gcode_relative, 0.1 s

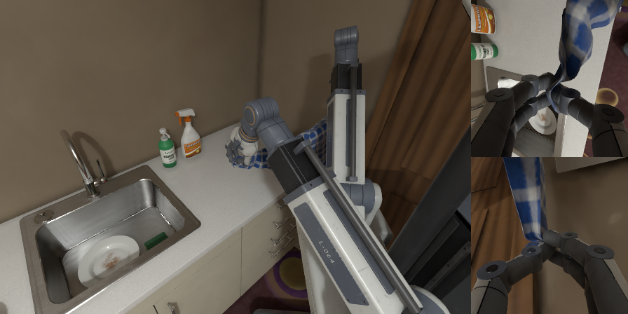R -60 -602 1312, -38 -35 -86, 60 -80 6, 0, tips 0 -3 142, 12 1 146, -12 4 147. L 371 -276 1210, 28 -40 -87, -64 60 -49, 0, tips 0 7 144, 12 -2 146, -12 -2 146. Camera 323 340 1675, 6 -80 -60, -100 -7 -1

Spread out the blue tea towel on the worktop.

T1 G91 G1 X2.1 Y-3.6 Z-16.4 A-0.4 B-2.7 C2.2 S0.0
T2 G91 G1 X2.3 Y0.0 Z-5.9 A0.9 B0.0 C0.0 S0.0
